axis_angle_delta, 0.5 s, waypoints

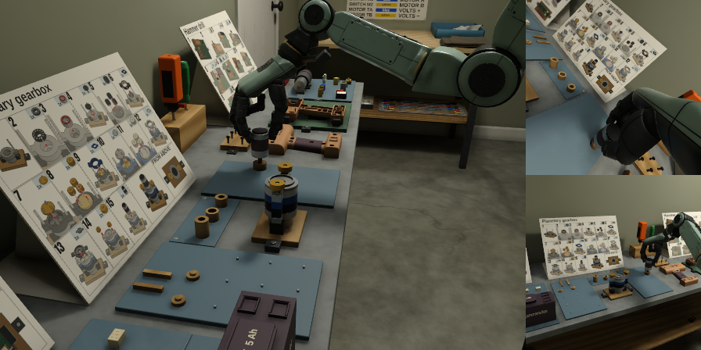R 556 -310 83, 0 0 -100, 100 -8 0, 29, tips 20 30 148, 31 79 150, 8 78 150, -13 49 72. Camera 753 659 437, -19 -89 -42, -98 21 0

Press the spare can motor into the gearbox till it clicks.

position: 0.0 0.1 1.0; rotation: 0.89 0.45 0.08 0.1; gripper: 1.4; thumb: 0.3 3.1 -1.0; index: -0.2 -1.5 -0.5; middle: -0.1 -1.6 -0.7; ring: 0.0 0.2 -0.5
